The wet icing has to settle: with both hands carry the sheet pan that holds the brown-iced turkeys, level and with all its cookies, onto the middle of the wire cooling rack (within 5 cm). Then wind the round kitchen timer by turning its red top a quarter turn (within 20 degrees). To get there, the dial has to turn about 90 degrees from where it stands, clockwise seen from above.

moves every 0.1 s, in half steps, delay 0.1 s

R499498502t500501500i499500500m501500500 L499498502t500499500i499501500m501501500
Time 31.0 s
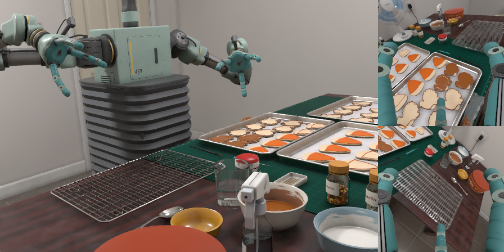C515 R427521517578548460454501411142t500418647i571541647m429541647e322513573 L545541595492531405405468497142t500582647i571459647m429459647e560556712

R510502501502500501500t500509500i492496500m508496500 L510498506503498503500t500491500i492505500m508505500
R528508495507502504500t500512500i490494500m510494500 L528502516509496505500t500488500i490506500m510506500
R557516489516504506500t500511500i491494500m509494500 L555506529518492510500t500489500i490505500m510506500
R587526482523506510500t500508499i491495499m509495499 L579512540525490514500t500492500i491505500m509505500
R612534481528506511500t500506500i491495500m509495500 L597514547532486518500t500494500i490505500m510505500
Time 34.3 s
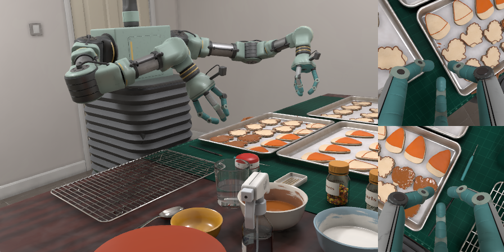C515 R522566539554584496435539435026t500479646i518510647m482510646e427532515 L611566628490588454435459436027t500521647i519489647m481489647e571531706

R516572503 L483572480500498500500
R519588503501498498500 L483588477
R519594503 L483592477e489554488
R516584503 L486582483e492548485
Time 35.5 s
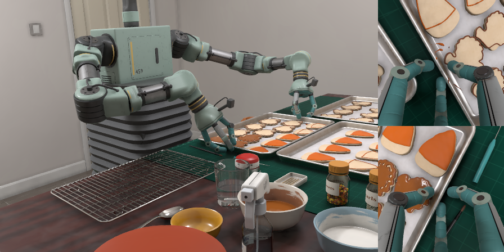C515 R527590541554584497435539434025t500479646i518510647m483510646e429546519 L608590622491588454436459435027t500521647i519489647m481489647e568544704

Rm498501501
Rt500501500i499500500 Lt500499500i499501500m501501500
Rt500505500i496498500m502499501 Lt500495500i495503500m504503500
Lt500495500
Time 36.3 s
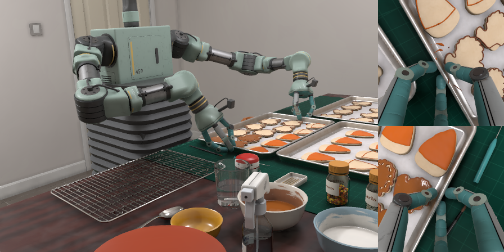C515 R528591541554584497435539435013t500486647i513508647m487507646e430546519 L608591622491588454436459435013t500514647i513493647m487493647e568544704

Rt500501500i495497500m504498500 Li494503499m504503500
Rt500499500i495497500m505497500 Lt500500499i494504499m505503500
Ri494496499 Li494504499m505503500
Ri494496499m505497500 Lt500500499i495504499m505503500
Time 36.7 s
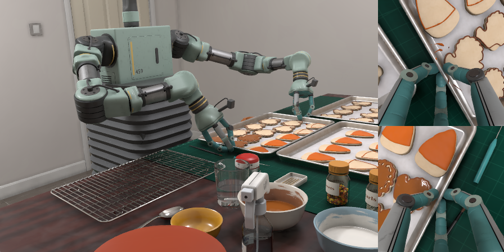C515 R528591541554584497435539435007t500486647i509506648m491505647e430546519 L608591622491588454436459435006t500513647i508494648m491495647e568544704

Rt500502499i497497498m501499499 Lt500494498i496504497m503502498
Rt500506497i493495495m506497496 Lt500490496i492506494m508505494
Rt500510495i488492491m510494492 Lt500487494i487509490m513507490
Rt500512494i486490490m513493491
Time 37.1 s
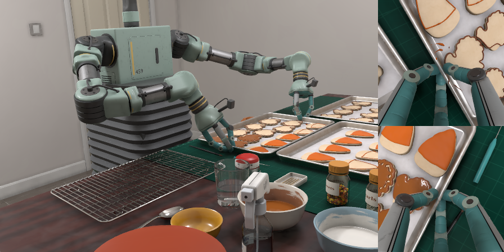C515 R528591541554584497435539435003t500487646i506505647m493503646e430547519 L608591622490588454436459435002t500512647i506495647m494496646e568544704

Li488510491m512507492
Ri487491491
Rt500510495
hold
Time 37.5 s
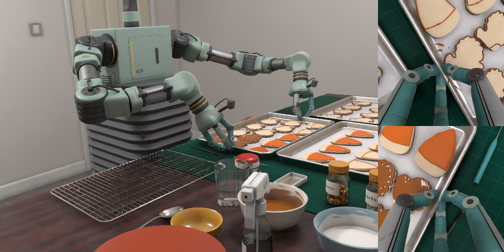C515 R528591541554584497435539435001t500488646i505505646m494503645e430547519 L608591622490588454436459435001t500511646i506495647m494497646e568544704

hold
R496492499 L499490502
R496488499 L499486502
R496480499 L499478502
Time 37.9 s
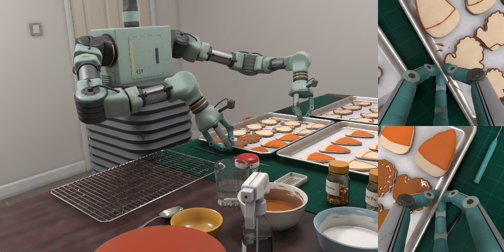C515 R528591541554584497435539435001t500488646i505505646m494503645e430546519 L608591622490588454436459435001t500511646i506495647m494497646e568544704

R496468499 L499468502
R496454499 L497454503
R496442499 L497442503m512508491
R496440499 L497438503i487509491m512507492
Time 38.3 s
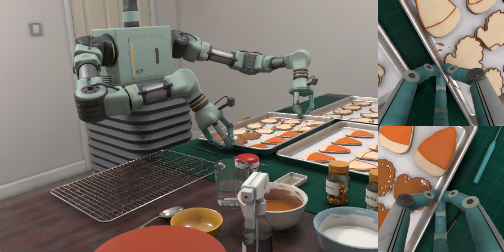C515 R528588541554584497435539435001t500488646i505505646m494503645e430544518 L608588622490588454436459435001t500511646i506495647m494496646e569542704

R496444499 L497444503
R497458500 L499458502
hold
hold
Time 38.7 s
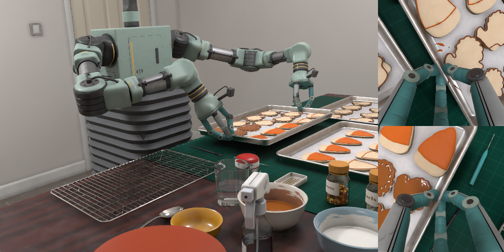C515 R528581541554584497435539435001t500488646i505505646m494503645e431540517 L608581622490588454436459435001t500511646i505495647m494496646e570539704

hold
R496492499
hold
R493492496 L494490500
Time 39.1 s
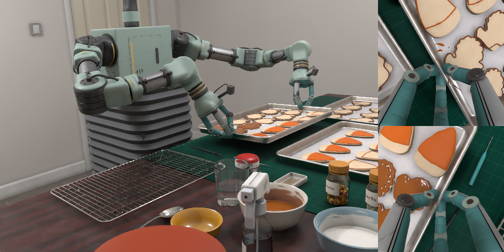C515 R528580541554584497435539435001t500488646i505505646m494503645e431540517 L608580622490588454436459435001t500511646i505495647m494496646e570539704

R481488489 L481486491
R463484479 L465482480
R439476463 L441474465
R418472448 L418470451
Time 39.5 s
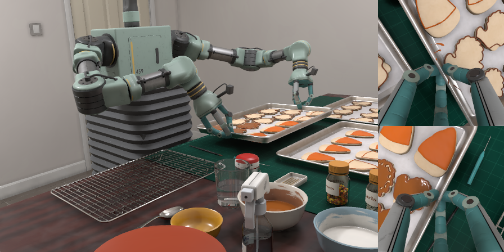C515 R526579539554584497435539434001t500488646i505505646m494503645e427539516 L606579620491588454436459435001t500511646i505495647m494496646e570539704

R397468432 L397462435
R382464419 L384462423
R372466410 L376464411
R370470403 L373470406e509522423
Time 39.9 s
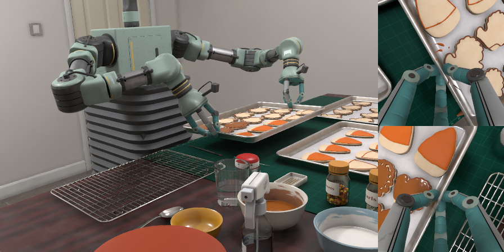C515 R511575529554584497435539435001t500488646i505505646m494503645e409535513 L591575610491588454436459435001t500511646i505495647m494496646e570540700

R369476397 L374474399e506528407
R373482393 L375480397
R376486390 L376484393
R377490388 L379488392
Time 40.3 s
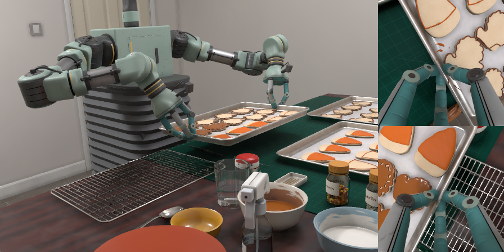C515 R493573514554584497435539434001t500488646i505505646m494503645e389531515 L573572595491588454436459435001t500511646i505495647m494496646e571544687

R377494388 L380490391
R378494387 L380492391
R378494387 L380492388e476516360
R378494387 L381492389
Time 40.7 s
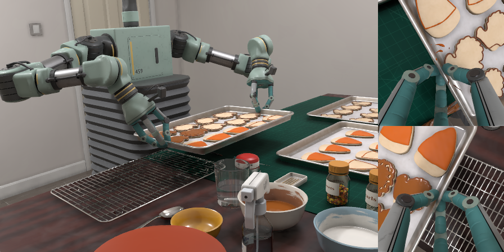C515 R476573497554584497435539434001t500488646i505505646m494503645e374527519 L556572579491588454436459435001t500511646i505495647m494496646e570546668

R378492387 L381492389
R378494387 L380492391e460488362
R380494388 L380492391e456478364
R379494390 L380492391e452464366
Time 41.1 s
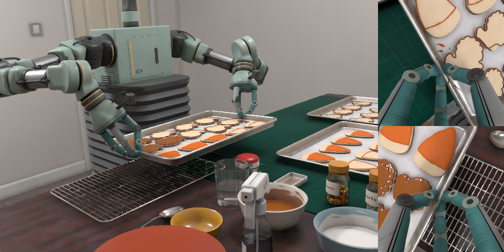C515 R458573480554584497436539434001t500488646i505505646m494502645e367524522 L538572561491588454436459435001t500511646i505495646m494497646e565546647

R379494390 L382492392e448456370
R379494390 L383494391e438456373
R383504394 L386504393e432460380
R389516399 L391516400e424472389
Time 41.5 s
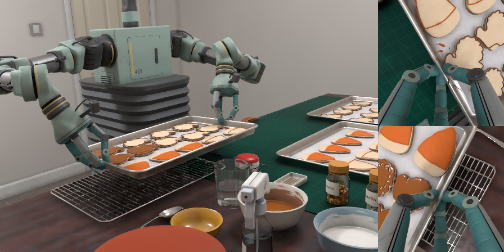C515 R441573463554584497436539435001t500488646i505505646m494502645e366523522 L521572544491588454436459435001t500511646i505495646m494497646e557540629

R406536416 L408536417e427492410
R427552437 L429552438e439508436
R452558461 L456558462e459512462
R472552481 L476552479e474516481
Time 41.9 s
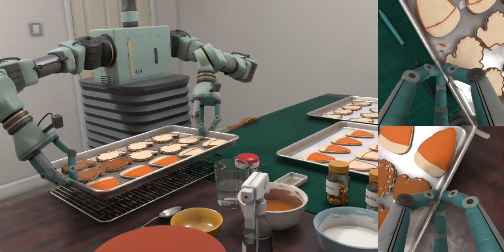C515 R427579450555584497436540435001t500488646i505505646m494502645e373526519 L507578531491588454436460435001t500511646i505495646m494497646e547540617

R487538494 L490540494e485512490
R494526500 L497528500
R497516503 L499518504
R497512503 L499514504
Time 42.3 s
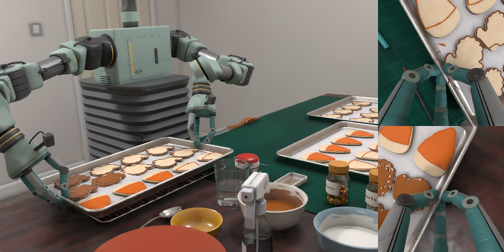C515 R425586448554584497436539434001t500488646i505505646m494502645e375528518 L505584529491588454436459435001t500511646i505495646m494497646e546542617

R499506504 L502508504
Rt500510495 L502502504
hold
hold
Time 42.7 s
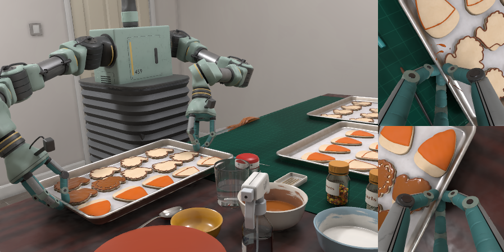C515 R425588448554584497436539434001t500488646i505505646m494502645e376529518 L505586529491588454436459435001t500511646i505495646m494497646e546543617

R499500504t500505498i493495496m506497497 L502500504t500494497i493505496m506503496
Rt500501500i499500500m501500500 Lt500500501i499500500m501500500
Rt500499500i501501500m499501500 Lt500502500i501499500m499499500
Rt500498500i502502500m498502500 Lt500503500i502499500m498499500
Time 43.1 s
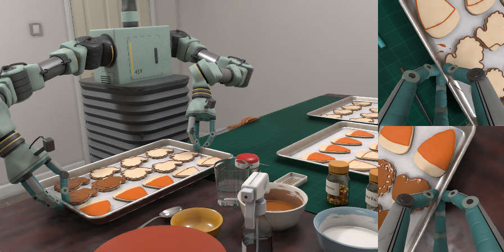C515 R424588448554584496435539434003t500486647i506505647m493502646e376529518 L505586529491588453436459435003t500513647i506495647m493496646e546543617

Rt500497499i503502499m497502499 Lt500503499i503498499m497498499
Rt500494499i509505500m492505500 Lt500507499i509495500m492495500
Rt500493499i509504500m492505501 Li509496500
Rt500495500 Lt500503500m494496501
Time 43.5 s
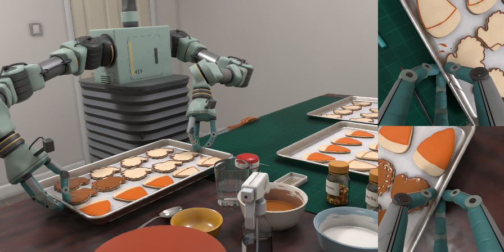C515 R424588447554584497435539435014t500482646i511508646m488505645e376529518 L505587529491588454436459435014t500518647i511492646m488494646e546543617

Rt500501500m497503501 Lt500499500
Lm498499500
Ri501500500 Lt500499500i501500500
hold
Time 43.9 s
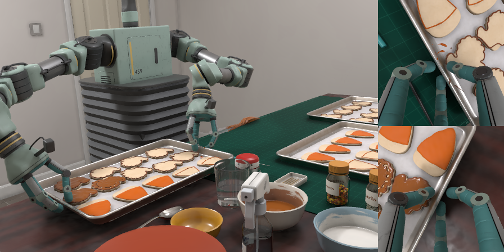C515 R424588448554584497435539435022t500481646i516510647m484509646e376529518 L505587529491588454436459435022t500519646i516490647m484491646e546543617

hold
hold
L500496503
R501494508 L499494504
R501492508
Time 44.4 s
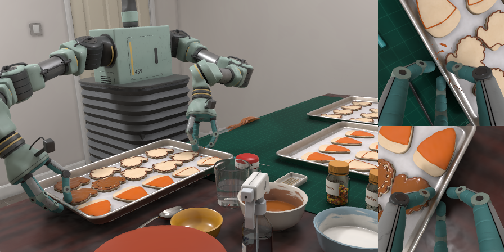C515 R424588448554584497435539435022t500481646i517510647m484509646e376529518 L505587529491588454436459435022t500519646i517490647m483491646e546543617

R501492508
hold
L500496503
hold
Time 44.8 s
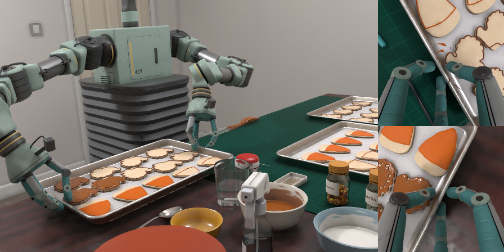C515 R424588448554584497435539435022t500481646i517510647m484509646e375529519 L505586529491588454436459435022t500519646i517490647m483491646e546543617

L500496503
hold
R499488504t500492500i507504500m492504500 L502492504t500508500i507497500m493496500
R496472499t500483500i514508500m485509500 L503484508t500511500i510495500m490494500
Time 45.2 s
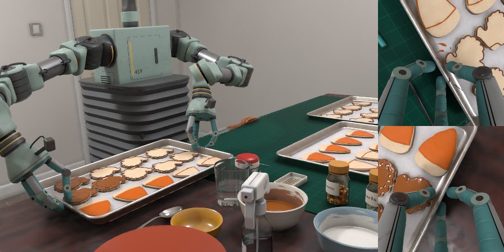C515 R425588448554584497435539435022t500481646i517510647m484509646e375529519 L505586529491588454436459435022t500519646i517490647m483490646e546543617

R493450496t500476500i520512500m479512500 L508472512
R491422495502502501500t500477500i521512500m479512500 L508458515i505497500m495497500
R504402501503504503500 L508446518
R532392512507510504500i508504500 L510434522501500498500
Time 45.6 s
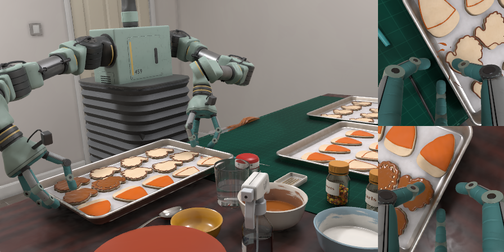C515 R424581447554584497435539435071t500455646i537522647m463521647e375525518 L506583531491588454436459435043t500530646i526485647m474485646e548540618

R567402526509514505500m497502500 L515430532503500497500
R601428540510518506500 L521434542504500495500
R623454548512518508500 L531444553504500495500
R637476555512518508500 L538454560505500497500
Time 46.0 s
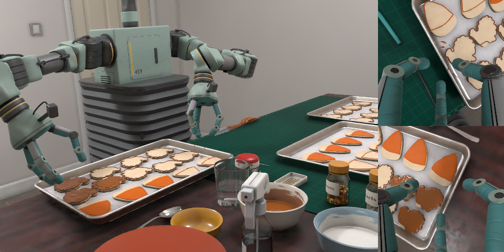C515 R433567450551586497430540441081t500451646i542524647m458524647e376521517 L508573535492589455435461435044t500530646i526485647m474485646e552532620

R643486558512518508500 L540464564505500497500
R645492559512520508500 L543470566505500497500e539480544
R645492559512520505500 L543474569505500494500e537482546
R643494558512520505500 L545474571505500494500
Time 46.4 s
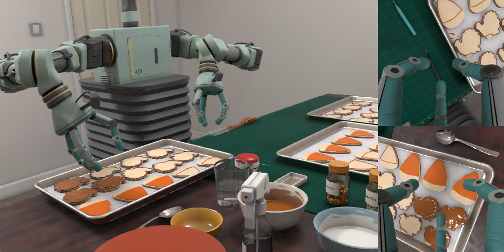C515 R454566458547588498423540451081t500451646i542524647m458524647e384522515 L514568544494590457435464434044t500530646i526485647m474485646e559528627

R643494558512520505500 L545474571
R643494558512520508500 L543474569504500495500
R645492559512520508500 L543476569505500497500
R646492558512520508500 L543476569507500495500
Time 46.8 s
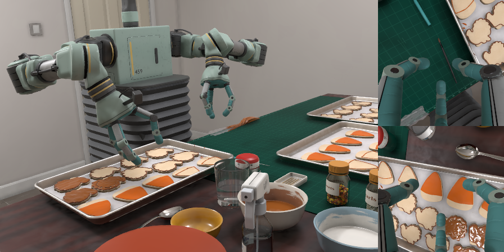C515 R475565467544590499417541462081t500451646i542524647m458524647e397522512 L521564554496591459434467433044t500530646i526485647m474485646e564525635

R645494559512520508500 L545476571507500495500
R643494558513520506500 L545476571505500494500
R643494558513518506500 L543476572
R643494558510518506500 L545476571504500495500
